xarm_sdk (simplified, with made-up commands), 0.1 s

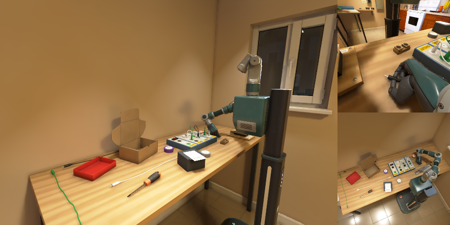R 391 -303 -3, -42 -35 -84, -64 77 0, 0, tips 18 36 105, 18 58 106, 6 43 69, -10 40 62, -21 40 56. Base. Camera -282 1063 453, 69 -71 -16, -72 -70 2
arm.set_servo_cartesian([391.0, -302.8, -3.3, 179.9, -33.0, -140.1])
arm.set_gripper_position(0)
arm.move_thumb(17.9, 36.4, 105.2)
arm.move_index(18.4, 57.9, 106.4)
arm.move_middle(6.4, 43.3, 69.2)
arm.move_ring(-9.9, 40.4, 62.1)
arm.move_little(-20.7, 39.8, 56.0)
base.move(0.0, 0.0, 0.0)

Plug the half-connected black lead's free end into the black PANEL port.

arm.set_servo_cartesian([391.3, -302.8, 8.9, 180.0, -33.1, -140.2])
arm.move_thumb(19.9, 49.4, 98.2)
arm.move_index(21.4, 44.9, 99.4)
arm.move_middle(6.4, 43.3, 66.2)
arm.move_ring(-9.9, 40.4, 59.1)
arm.move_little(-20.8, 39.3, 54.8)
